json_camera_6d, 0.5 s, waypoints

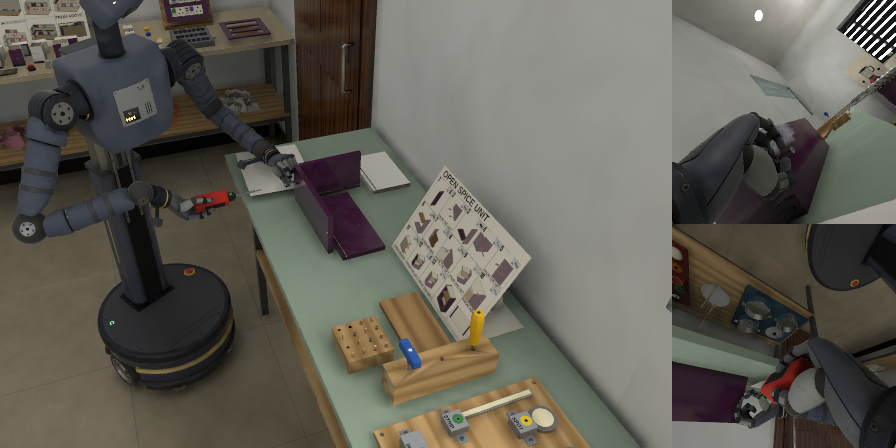R -397 -60 1915, 94 -21 28, -12 57 81, 27, tips 16 26 123, 23 62 124, 2 74 126, -12 72 121, -27 65 109. L -147 -131 1996, 51 83 -25, -20 39 90, 6, tips 17 -31 107, 19 -60 108, 7 -44 68, -10 -41 60, -22 -40 54. Base. Camera 2086, 1 -78 -63
{"right": {"position": [-0.397, -0.060, 1.915], "rotation": [0.334, 0.795, -0.507, -0.116, 0.568, 0.815], "gripper": 0.027, "thumb": [0.016, 0.026, 0.123], "index": [0.023, 0.062, 0.124], "middle": [0.002, 0.074, 0.126], "ring": [-0.012, 0.072, 0.121], "little": [-0.027, 0.065, 0.109]}, "left": {"position": [-0.147, -0.131, 1.996], "rotation": [-0.838, 0.408, -0.362, -0.199, 0.390, 0.899], "gripper": 0.006, "thumb": [0.017, -0.031, 0.107], "index": [0.019, -0.060, 0.108], "middle": [0.007, -0.044, 0.068], "ring": [-0.010, -0.041, 0.060], "little": [-0.022, -0.040, 0.054]}, "base": [0.000, 0.000, 0.000]}

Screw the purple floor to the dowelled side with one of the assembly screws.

{"right": {"position": [-0.397, -0.061, 1.915], "rotation": [0.335, 0.795, -0.506, -0.114, 0.567, 0.816], "gripper": 0.012, "thumb": [0.020, 0.070, 0.101], "index": [0.020, 0.045, 0.117], "middle": [0.005, 0.049, 0.115], "ring": [-0.011, 0.062, 0.118], "little": [-0.027, 0.065, 0.109]}, "left": {"position": [-0.152, -0.136, 1.997], "rotation": [-0.838, 0.407, -0.362, -0.199, 0.390, 0.899], "gripper": 0.010, "thumb": [0.017, -0.029, 0.107], "index": [0.018, -0.064, 0.108], "middle": [0.007, -0.044, 0.073], "ring": [-0.011, -0.041, 0.067], "little": [-0.022, -0.039, 0.060]}, "base": [0.000, 0.000, 0.000]}
